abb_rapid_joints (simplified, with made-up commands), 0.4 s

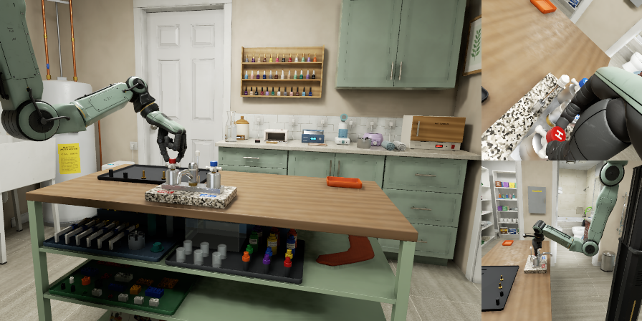R joints 9 4 109 -33 -94 56, 520 -175 963, -1 0 -100, 29 -96 0, 8, tips 20 37 149, 21 76 150, 8 53 81, -14 49 72. Torso joints 786. Base. Camera -400 -786 1143, 92 35 -17, 36 -93 2
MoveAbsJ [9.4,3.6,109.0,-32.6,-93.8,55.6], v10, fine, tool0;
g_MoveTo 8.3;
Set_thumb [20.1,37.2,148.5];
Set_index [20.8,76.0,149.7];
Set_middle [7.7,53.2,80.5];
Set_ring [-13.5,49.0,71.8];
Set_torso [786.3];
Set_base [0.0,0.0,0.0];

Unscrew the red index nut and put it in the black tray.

MoveAbsJ [18.4,-2.0,115.3,-13.2,-78.5,20.7], v200, fine, tool0;
g_MoveTo 0.0;
Set_thumb [20.6,49.8,144.8];
Set_index [22.5,64.6,146.7];
Set_middle [7.7,53.7,76.1];
Set_ring [-13.5,50.5,67.9];
